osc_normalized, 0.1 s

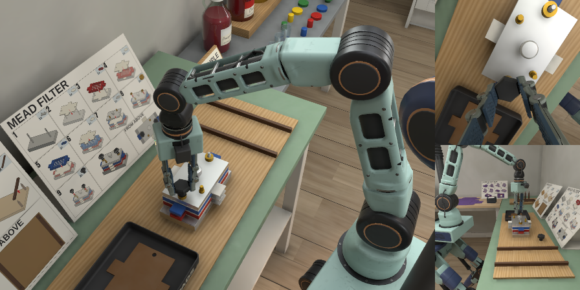R 454 148 933, 0 0 -100, -58 -81 0, 36. Base. Camera -52 665 1824, 42 -54 -73, -79 -62 1

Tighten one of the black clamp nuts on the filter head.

[-0.003, -0.002, 0.000, -0.001, 0.002, 0.009, 0.63, 0.000, 0.000, 0.000]
